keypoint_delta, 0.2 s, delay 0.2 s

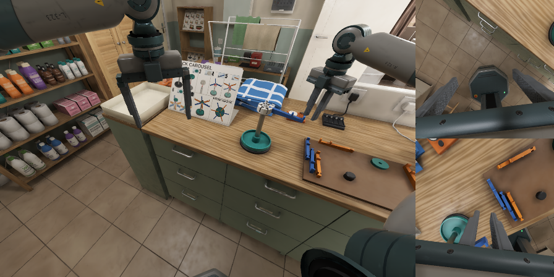R 413 349 522, 0 100 0, 42 0 -91, 25. L -125 255 367, 0 100 0, 96 0 30, 128. Base. Camera 540, 0 67 74, 100 0 0

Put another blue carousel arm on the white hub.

R553612495480499483521499520 L500500500500500499500500499 B500500500
